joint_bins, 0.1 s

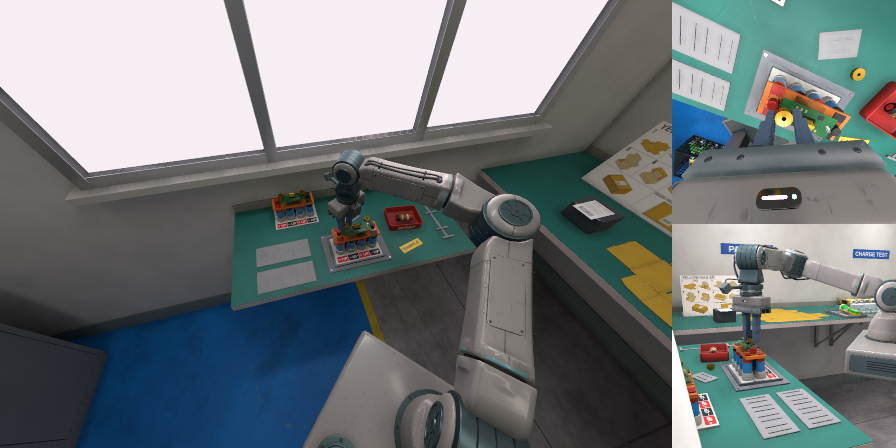R joints -4 74 91 94 -73 89 -157, 405 418 131, -1 1 -100, 97 -25 -1, 25. Torso joints 486. Base. Head 32 50. Camera -11 191 693, 55 34 -76, 53 -85 0

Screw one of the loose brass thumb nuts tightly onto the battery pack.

128 128 127 129 128 127 128 44 128 128 128 128 128 128
